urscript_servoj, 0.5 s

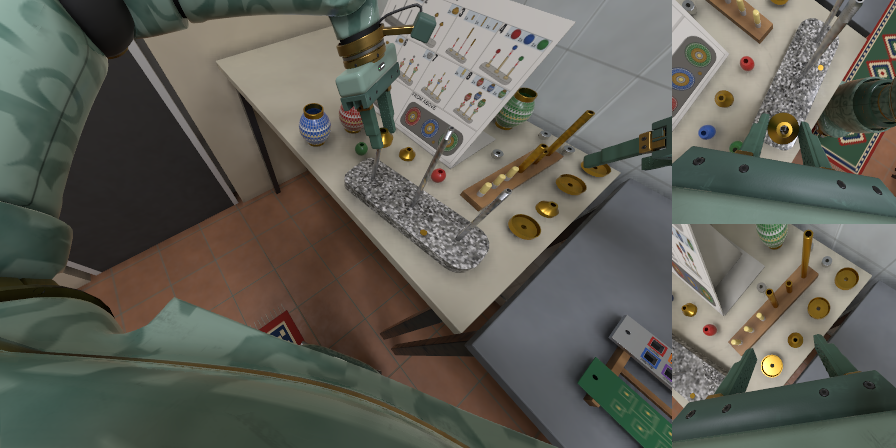R joints 113 67 -88 108 108 -87 -127, 583 -326 168, 46 12 -88, 26 -96 1, 80. L joints 117 28 -100 86 146 -84 152, 552 51 148, -11 -42 -90, -97 25 0, 41. Torso joints 207. Base. Head 19 60. Camera 190 21 423, 48 16 -86, 32 -95 0
servoj([1.9697, 1.1728, -1.5353, 1.8921, 1.8915, -1.5134, -2.2215]) # right
rq_move(70) # right
servoj([2.0507, 0.4875, -1.7440, 1.5002, 2.5407, -1.4592, 2.6578]) # left
rq_move(160) # left
set_torso([0.207])
set_base([0.000, 0.000, 0.0000])
set_head([0.3232, 1.0427])

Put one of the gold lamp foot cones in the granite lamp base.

servoj([1.9761, 0.5221, -1.7180, 1.5050, 2.5171, -1.3996, 2.5884]) # left
rq_move(182) # left
